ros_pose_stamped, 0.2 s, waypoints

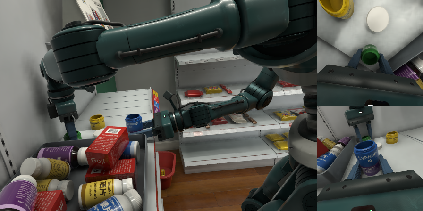R 426 219 898, 76 62 -17, 63 -77 0, 48. L 558 344 908, 0 -1 -100, -92 40 0, 48. Base. Camera -26 646 1202, 59 -73 -34, -80 -60 -8
right_pose: {position: {x: 0.4258, y: 0.2193, z: 0.8980}, orientation: {x: -0.720, y: -0.257, z: -0.607, w: 0.216}}
right_gripper: {position: 0.0481}
left_pose: {position: {x: 0.5579, y: 0.3444, z: 0.9075}, orientation: {x: 0.549, y: -0.836, z: 0.002, w: 0.002}}
left_gripper: {position: 0.0482}
base: {forward: 0.0000, left: 0.0000, turn_left: 0.000}

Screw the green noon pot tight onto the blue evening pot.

right_pose: {position: {x: 0.4259, y: 0.2193, z: 0.8977}, orientation: {x: -0.720, y: -0.256, z: -0.607, w: 0.216}}
right_gripper: {position: 0.0384}
left_pose: {position: {x: 0.5558, y: 0.3422, z: 0.9181}, orientation: {x: 0.549, y: -0.836, z: 0.002, w: 0.002}}
left_gripper: {position: 0.0408}
base: {forward: 0.0000, left: -0.0001, turn_left: 0.000}
